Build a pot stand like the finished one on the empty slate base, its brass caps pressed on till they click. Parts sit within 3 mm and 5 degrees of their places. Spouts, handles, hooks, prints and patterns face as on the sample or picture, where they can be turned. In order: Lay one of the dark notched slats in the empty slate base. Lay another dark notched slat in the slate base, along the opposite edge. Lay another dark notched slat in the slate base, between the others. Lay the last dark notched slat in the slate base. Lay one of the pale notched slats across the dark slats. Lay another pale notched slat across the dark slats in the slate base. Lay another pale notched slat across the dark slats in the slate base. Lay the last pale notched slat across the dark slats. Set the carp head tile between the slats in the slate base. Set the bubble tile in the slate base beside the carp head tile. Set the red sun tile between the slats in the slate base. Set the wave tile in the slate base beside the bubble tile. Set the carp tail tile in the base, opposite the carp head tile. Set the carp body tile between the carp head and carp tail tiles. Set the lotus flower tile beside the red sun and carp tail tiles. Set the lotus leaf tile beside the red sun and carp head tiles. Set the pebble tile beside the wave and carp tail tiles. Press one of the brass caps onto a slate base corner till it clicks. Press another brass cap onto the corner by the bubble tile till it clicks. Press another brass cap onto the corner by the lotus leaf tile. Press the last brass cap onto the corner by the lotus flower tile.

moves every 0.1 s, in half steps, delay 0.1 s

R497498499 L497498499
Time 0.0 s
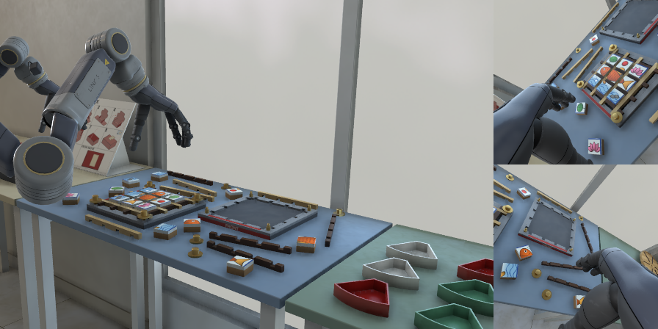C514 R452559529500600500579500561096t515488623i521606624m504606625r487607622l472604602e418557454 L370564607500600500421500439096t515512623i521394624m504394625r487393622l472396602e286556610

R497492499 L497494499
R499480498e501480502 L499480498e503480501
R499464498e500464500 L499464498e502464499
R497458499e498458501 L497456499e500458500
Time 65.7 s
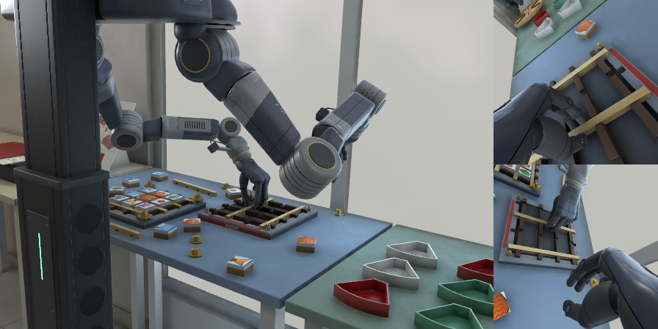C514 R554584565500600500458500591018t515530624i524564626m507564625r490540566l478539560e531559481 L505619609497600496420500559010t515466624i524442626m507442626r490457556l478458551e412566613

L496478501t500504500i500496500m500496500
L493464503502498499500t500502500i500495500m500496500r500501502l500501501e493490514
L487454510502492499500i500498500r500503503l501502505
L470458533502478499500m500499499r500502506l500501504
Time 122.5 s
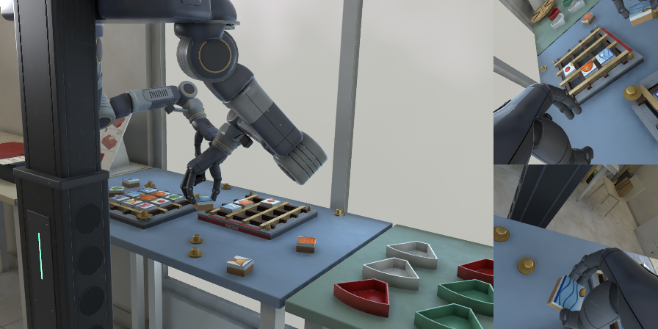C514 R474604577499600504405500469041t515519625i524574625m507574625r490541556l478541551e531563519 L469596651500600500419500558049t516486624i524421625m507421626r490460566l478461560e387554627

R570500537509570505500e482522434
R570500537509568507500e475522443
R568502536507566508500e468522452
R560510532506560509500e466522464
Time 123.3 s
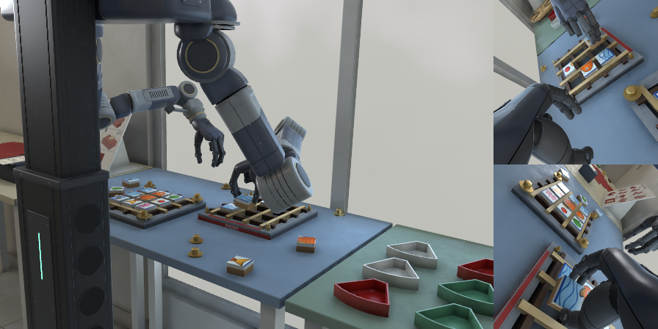C514 R501607592497599515418489556040t515519625i524574625m507574625r490543556l478541551e520572498 L469596651500600500419500558049t516486624i524421625m507421626r490460566l478461560e387554627

R497502499502500499500
hold
hold
R501502497501500497500
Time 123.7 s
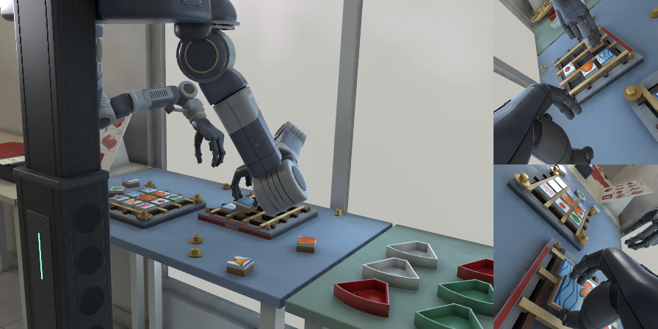C514 R502609593497599516419488558040t515519625i524574625m507574625r490543556l478541551e519573497 L469596651500600500419500558049t516486624i524421625m507421626r490460566l478461560e387554627

R501506497
R499508498
R499510496501500497500
R500510494
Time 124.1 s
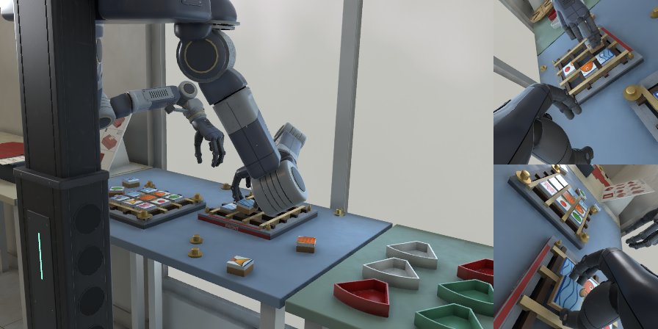C514 R502611593499599517419489558040t515519625i524574625m507574625r490543556l478541551e518574496 L469596651500600500419500558049t516486624i524421625m507421626r490460566l478461560e387554627

R499508492500500500500
R500506494494500500500
R500506500487500499500
R500508504483500496500
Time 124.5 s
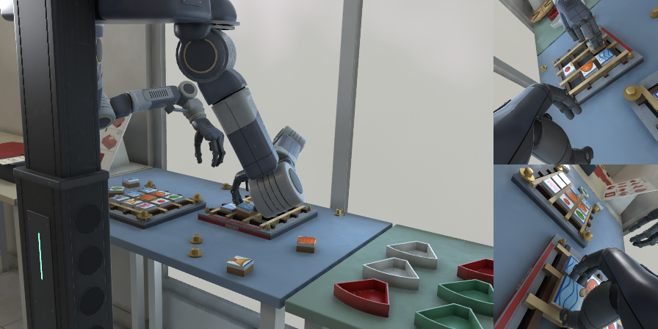C514 R502613592499599514419492558040t515519625i524574625m507574625r490543556l478541551e519573498 L469596651500600500419500558049t516486624i524421625m507421626r490460566l478461560e387554627

R498508505483500496500
R498506505487502499500
R497504503493502498500
R498502501497500499500
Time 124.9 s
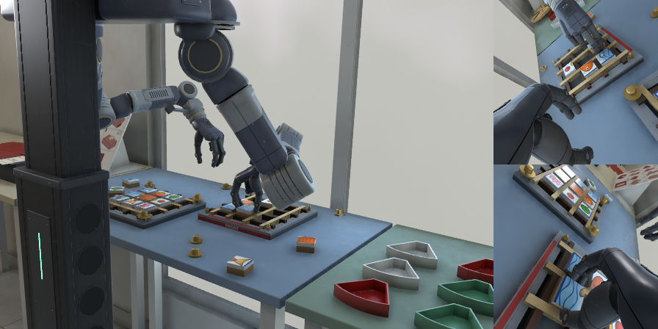C514 R502615593501600503419499559040t515519625i524574625m507574625r490543556l478541551e523571502 L469596651500600500419500558049t516486624i524421625m507421626r490460566l478461560e387554627

hold
hold
R499498498500500500500
Rt500507499i500497500m500497499
Rt500502500i500499500m500499500
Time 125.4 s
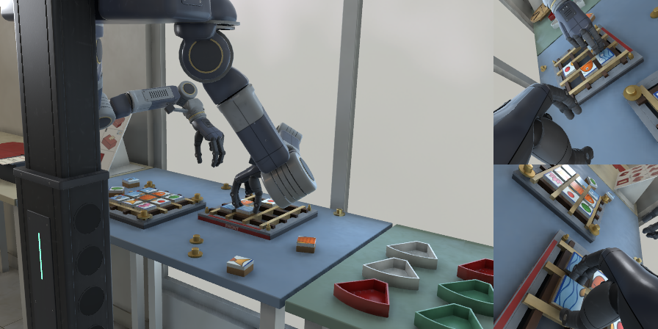C514 R502615593502600501419501559041t515519625i524574625m507574625r490543556l478541551e523571503 L469596651500600500419500558049t516486624i524421625m507421626r490460566l478461560e387554627

R499496496t500499500i500501500m500501500
R499490496t500498500i500502500m500502500
R500482496t500497500i500503500m500503500
R502472493500496500500t500497500i500503500m500503500
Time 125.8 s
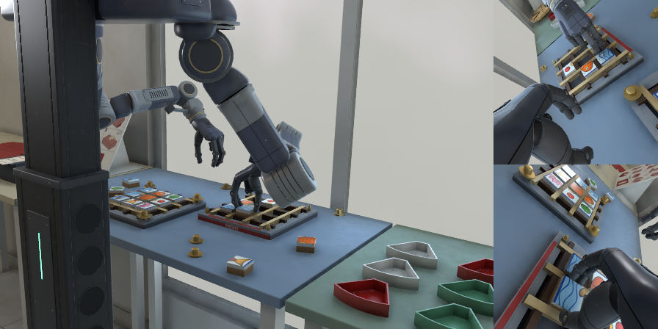C514 R502613593502600501419501559045t515516625i524576626m507577626r490543556l478541551e524571503 L469596651500600500419500558049t516486624i524421625m507421626r490460566l478461560e387554627

R499468486500490500500r500499502l500499501
R497474465498478501500r500498506l501498505
R498484441498466501500r500499504l500499504
R497492422498454501500r500499503l500499503e514484471 L499498498
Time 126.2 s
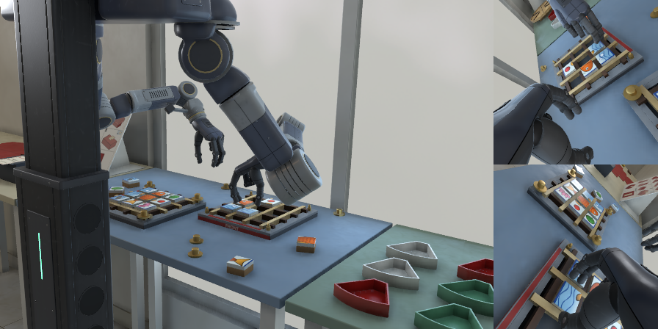C514 R502608587502600501412501548049t515514625i524578626m507579626r490541560l478540554e526569502 L469596651500600500419500558049t516486624i524421625m507421626r490460566l478461560e387554627

R498496408498444501500t500501500r500498504l500500502
R499498404498442501500
R497500405498442501500l501500502
R497500405498440501500r500500502
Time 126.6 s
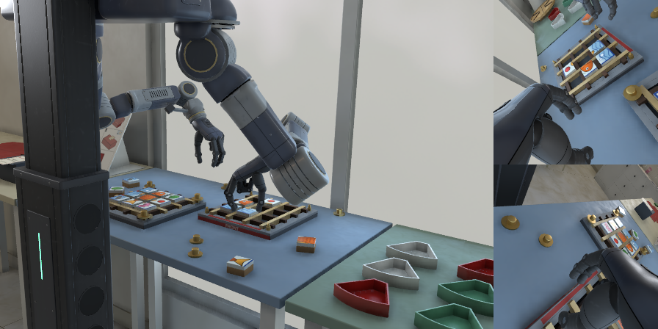C514 R501607568501600501400501509049t515515625i524578626m507579626r490539564l478540557e528566494 L469596651500600500419500558049t516486624i524421625m507421626r490460566l478461560e387554627

R497500405498440501500l500500502e530464467
R497500405498440501500r500501501l500500502e545446467
R498500402497442499500e550432469
R496500403497442499500e540438471
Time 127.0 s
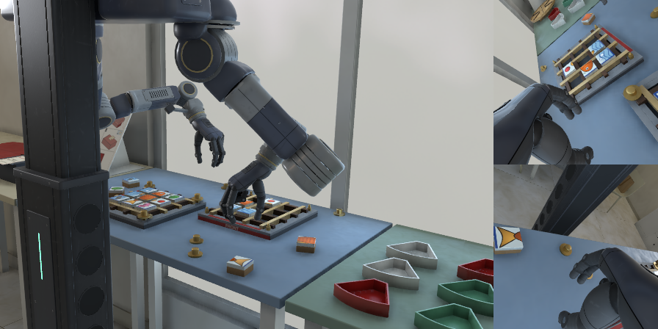C514 R501607544501600501409501459049t515515625i524578626m507579626r490540566l478539559e536555484 L469596651500600500419500558049t516486624i524421625m507421626r490460566l478461560e387554627

R496500403498442501500
R497502405498442501500
R496504407498442501500
R498506419498448501500
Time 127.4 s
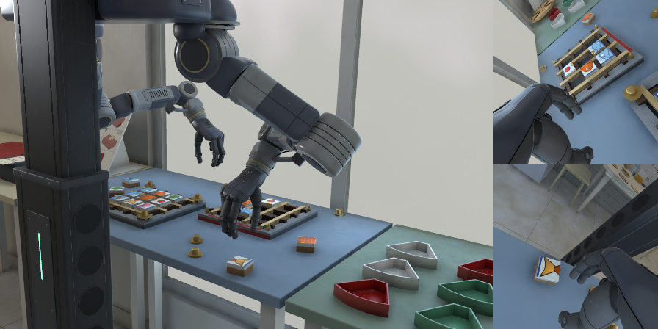C514 R500607526500600501431501427049t515515625i524578626m507579626r490540566l479539559e539547478 L469596651500600500419500558049t516486624i524421625m507421626r490460566l478461560e387554627

R498510434500460500500
R498516458499476498500
R498518479497488499500
hold
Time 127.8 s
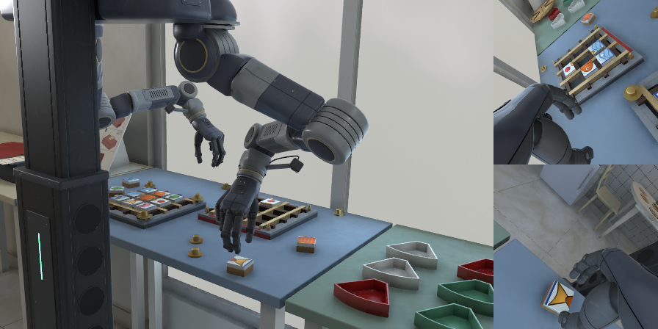C514 R500610513500600500453500412049t515515625i524578626m507579626r490540566l479539559e541540473 L469596651500600500419500558049t516486624i524421625m507421626r490460566l478461560e387554627

R499504498
R500500500500500500500
hold
R497500499
R496508500
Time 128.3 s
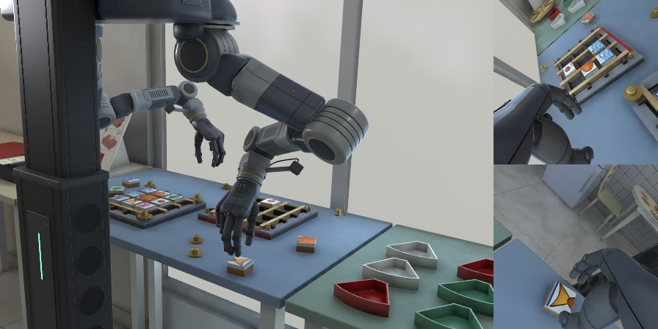C514 R500611513500600500454500411049t515515625i524578626m507579626r490540566l479539559e541540474 L469596651500600500419500558049t516486624i524421625m507421626r490460566l478461560e387554627

R494514502
R496520501502500499500
R497524499
R499524498
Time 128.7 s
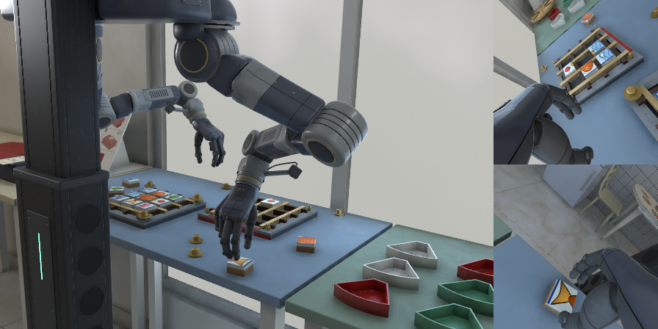C514 R499615513500600500454500411049t515515625i524578626m507579626r490540566l479539559e540542475 L469596651500600500419500558049t516486624i524421625m507421626r490460566l478461560e387554627

R499522498
R497516499
R497510499
R499506498
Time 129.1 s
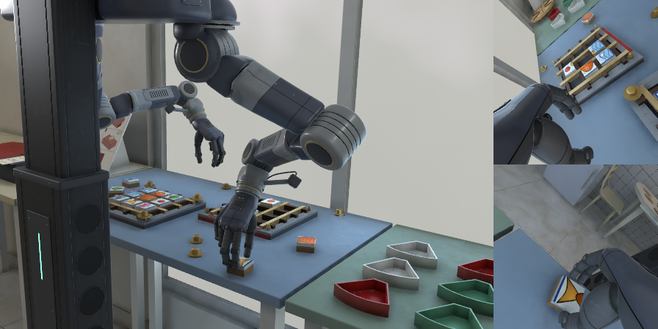C514 R499619513500600500454500411049t515515625i524578626m507579626r490540566l479539559e540543476 L469596651500600500419500558049t516486624i524421625m507421626r490460566l478461560e387554627

hold
hold
hold
Rt500506500i500495500m499494500
hold
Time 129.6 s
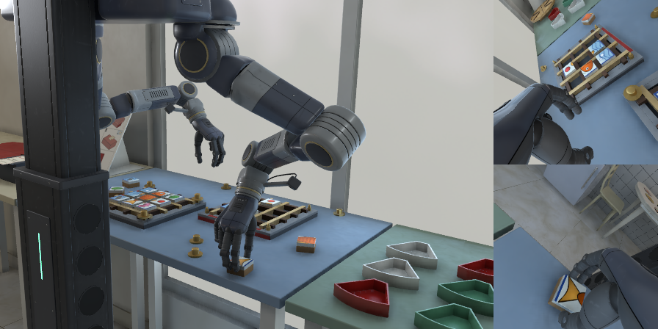C514 R499620513500600500454500411048t515515625i524578626m507579626r490540566l479539559e540544476 L469596651500600500419500558049t516486624i524421625m507421626r490460566l478461560e387554627

Ri500494500m500494500
Rt500502499i499499499m500499499
Rt500507499i499498500m500497499r500500499l500500499
Rt501511498i499497499m500496498r500500497l501500497
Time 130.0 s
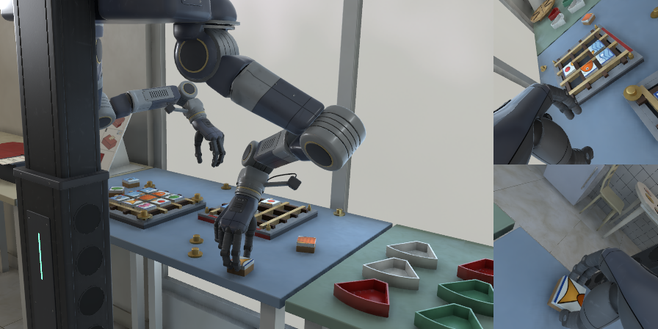C514 R499620513500600500454501411042t515517625i524575625m506575626r490540566l479539559e540543476 L469596651500600500419500558049t516486624i524421625m507421626r490460566l478461560e387554627

R499494498m500496499
R499484498i500495499m500495498r500500497l501501497
R499468503m500495499r500500497l500500498
R501452508l500500498
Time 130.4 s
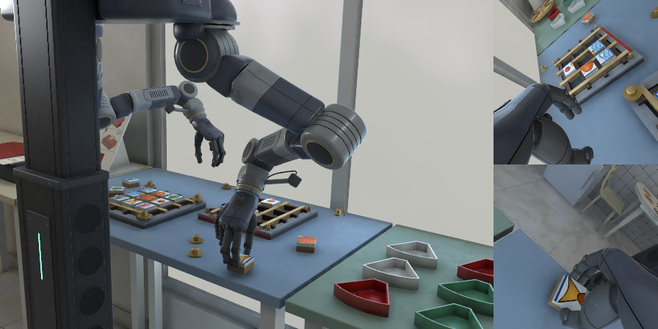C514 R499617513500600500454500411040t515519624i524575625m506575625r490540562l479540556e540543475 L469596651500600500419500558049t516486624i524421625m507421626r490460566l478461560e387554627

R506446526498502501500r500500497l500500498
R513448555e529490551
R521460580500504500500t500509499r500501497l500501498e545474586
R526478599502506499500e539478599
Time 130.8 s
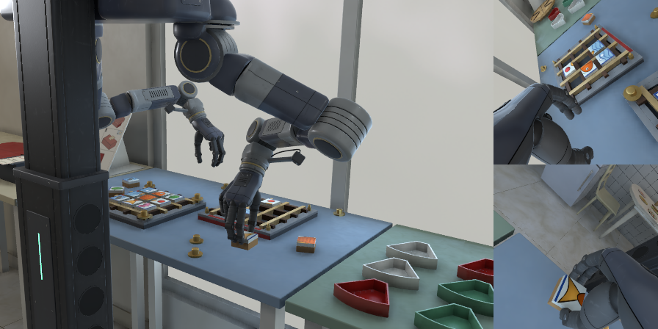C514 R503605525500600500452500412040t515519624i524575625m506575625r491540559l479540553e547538486 L469596651500600500419500558049t516486624i524421625m507421626r490460566l478461560e387554627

R528490609503506501500e526488597
R528496609505506502500r499501499l500501498e519480598
R528500609507506502500e511482588
R530500609509504501500e499496580
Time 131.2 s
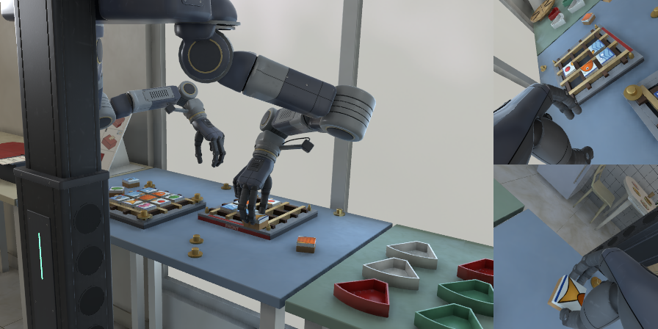C514 R509604547499600502448501414041t515519625i524575625m506574625r490541557l478541551e551536502 L469596651500600500419500558049t516486624i524421625m507421626r490460566l478461560e387554627

R529500607511504500500r500501499e493502574
R529500607511506500500e490498573
R532500608511506500500e486494574
R532504608509506501500e481494576
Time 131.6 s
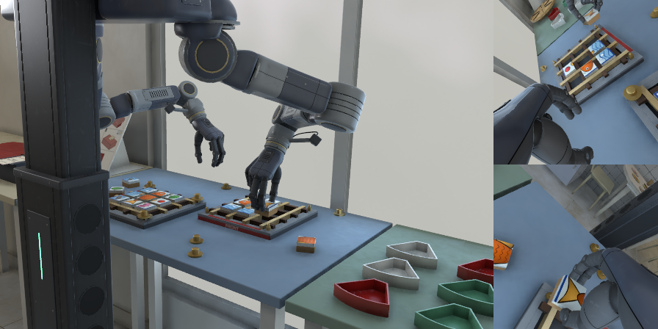C514 R515604572498600508445506417041t515519625i524575625m506574625r490542556l478542551e550535520 L469596651500600500419500558049t516486624i524421625m507421626r490460566l478461560e387554627

R528508599509504501500e476496576
R525514585509504501500e474498566
R519520559
R512524530504502500500
